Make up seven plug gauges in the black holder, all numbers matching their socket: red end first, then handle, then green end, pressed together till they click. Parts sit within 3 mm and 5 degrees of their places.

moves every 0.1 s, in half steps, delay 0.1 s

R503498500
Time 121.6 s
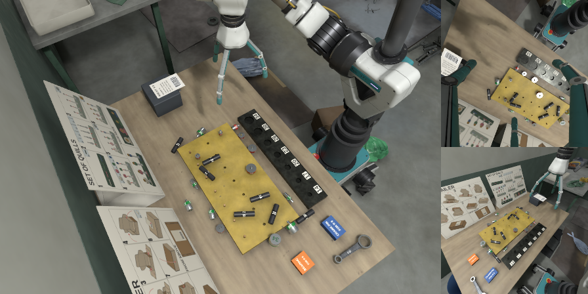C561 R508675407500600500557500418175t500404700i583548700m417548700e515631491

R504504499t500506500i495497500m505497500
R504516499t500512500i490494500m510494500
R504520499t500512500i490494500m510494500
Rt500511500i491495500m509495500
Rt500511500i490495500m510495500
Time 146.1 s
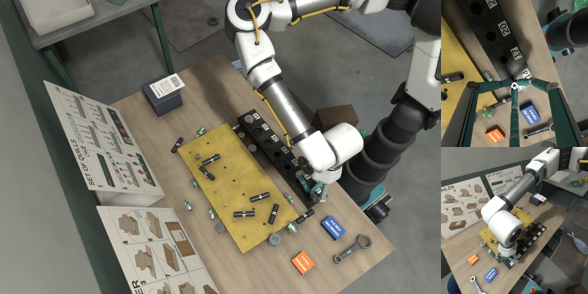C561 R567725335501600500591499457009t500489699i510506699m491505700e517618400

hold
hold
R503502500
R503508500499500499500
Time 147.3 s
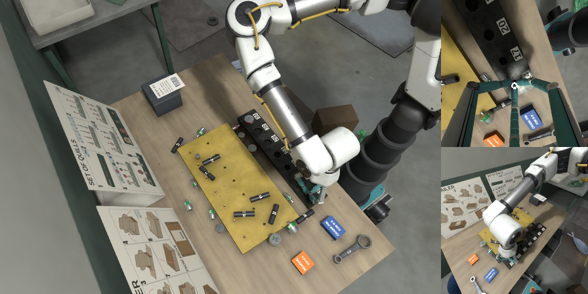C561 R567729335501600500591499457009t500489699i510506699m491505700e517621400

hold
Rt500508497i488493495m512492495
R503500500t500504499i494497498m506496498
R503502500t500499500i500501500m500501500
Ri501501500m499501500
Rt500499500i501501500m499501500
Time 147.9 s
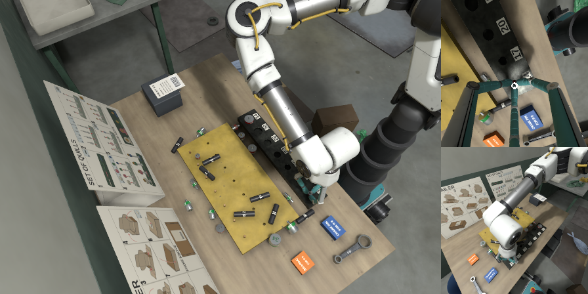C561 R567730335501600500590499457011t500488699i511506700m490506700e517622400

Rt500498500i502501500m499501500
Rt500497500i503501500m497501500
Rt500496500i503502500m495503500
Rm495503500
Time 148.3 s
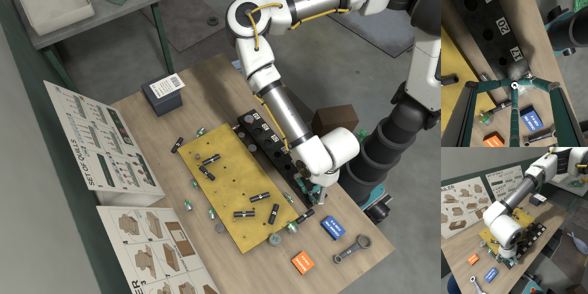C561 R567730335501600500590499457017t500485699i513508700m488507700e517622400

Rm498501500
R501488499i501500500
R501472499
R494454503t500497500i502501500m498501500
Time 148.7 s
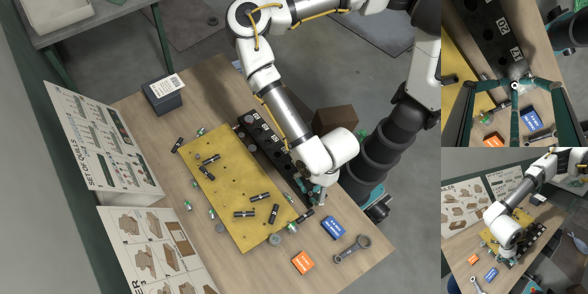C561 R567729335501600500590499457022t500483699i515509700m485509700e517621400

R480440507500502500500m498501500
R446442521500508500500t500498500
R406454536500518500500e483464595
R374470551500528500500e485470621
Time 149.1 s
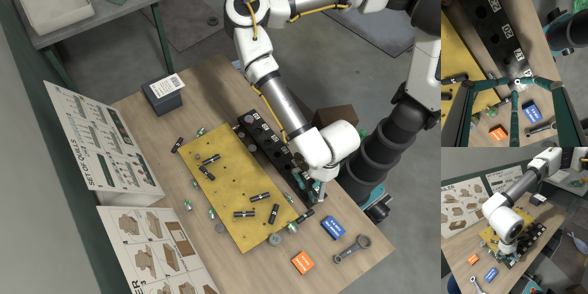C561 R562721337501600500590499456026t500480700i517510700m483510700e515616408

R354480558500538500500e492480626
R348486561501544501500e496484624
R345490561501546501500e502490611
R345492561501546501500
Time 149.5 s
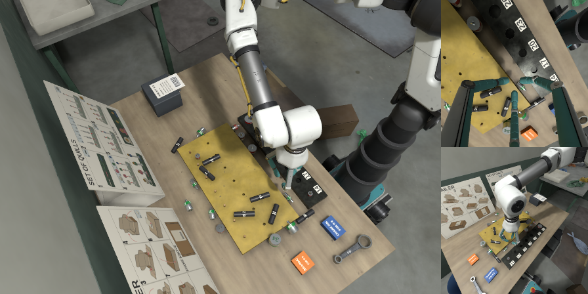C561 R539718346501600500579499438026t500480700i517510700m483510700e514613427

R344490559501546501500
R345490561501546501500
R345492561500548503500
R345492561500546503500
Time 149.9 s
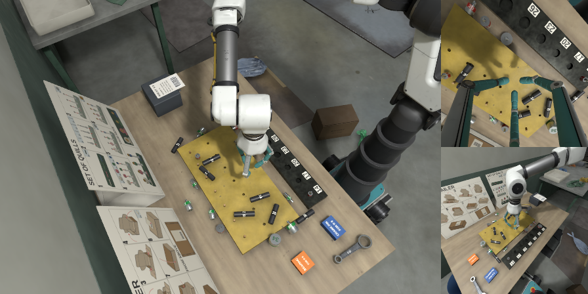C561 R514717356501600500561499420026t500480700i517510700m483510700e516613440

R345492561500546503500e509502540
R354494558501538501500e505502520
R368500554501530501500
R397512541501520501500
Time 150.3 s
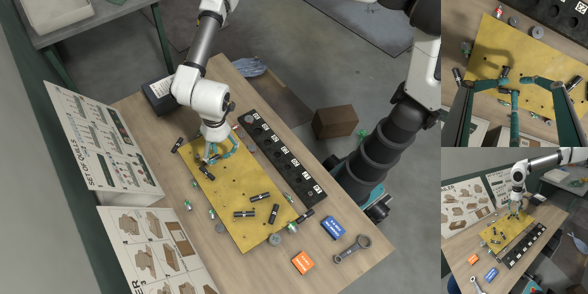C561 R489716365501600500540499408026t500480700i517510700m483510700e517613444

R429522529
R461524516
R484516506500502503500
R496506501
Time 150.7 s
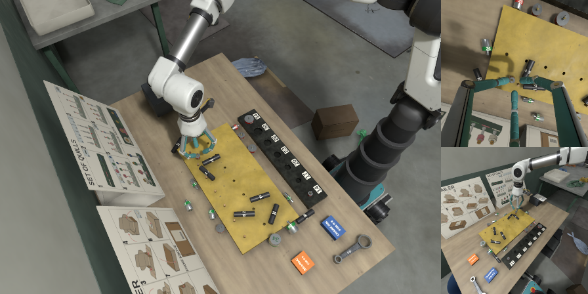C561 R477720370501600500534500406026t500480700i517510700m483510700e517615444

hold
hold
hold
R503508500
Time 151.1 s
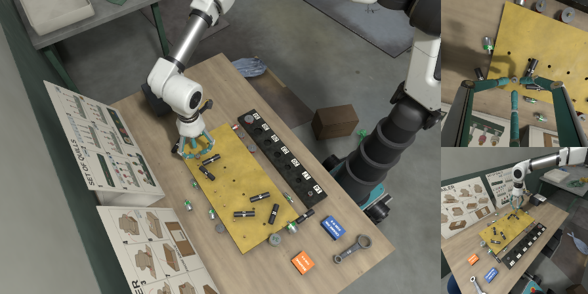C561 R477721370500600500533500406026t500480700i517510700m483510700e517616444

R504520499
R504536499
R504542499
R503536500
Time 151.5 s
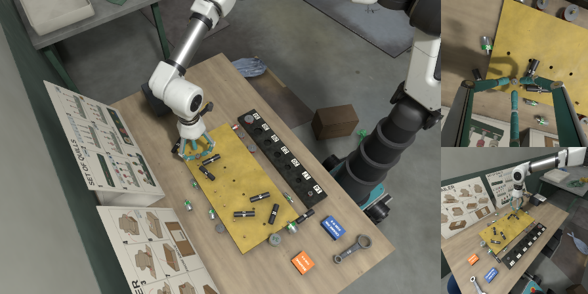C561 R477725370500600500533500406026t500480700i517510700m483510700e516618442

R503524500
R503512500
hold
hold
